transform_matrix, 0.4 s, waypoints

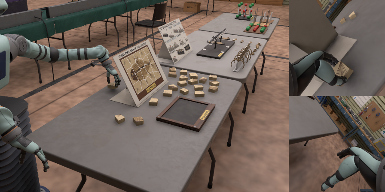R 452 -299 106, 0 0 -100, 100 -9 0, 81, tips 13 -10 103, 18 89 104, 3 90 105. L 476 570 42, 1 0 -100, -92 40 -1, 41, tips 13 -12 105, 18 -66 105, 3 -66 105. Base. Camera 967 -1031 771, -16 88 -44, 98 19 2
right matrix: 0.086 0.996 0.001 0.452 0.996 -0.086 -0.001 -0.299 -0.001 0.001 -1.000 0.106; gripper: 0.081; thumb: 0.013 -0.010 0.103; index: 0.018 0.089 0.104; middle: 0.003 0.090 0.105
left matrix: -0.398 -0.917 0.007 0.476 -0.917 0.398 0.003 0.570 -0.006 -0.005 -1.000 0.042; gripper: 0.041; thumb: 0.013 -0.012 0.105; index: 0.018 -0.066 0.105; middle: 0.003 -0.066 0.105
base: 0.000 0.000 0.000

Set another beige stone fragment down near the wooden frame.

right matrix: 0.073 0.997 0.004 0.451 0.997 -0.073 0.002 -0.300 0.002 0.004 -1.000 0.106
left matrix: -0.409 -0.913 0.003 0.450 -0.913 0.409 -0.004 0.493 0.003 -0.004 -1.000 0.072; gripper: 0.027; thumb: 0.014 -0.030 0.101; index: 0.018 -0.055 0.104; middle: 0.003 -0.060 0.104
base: 0.000 0.000 0.001
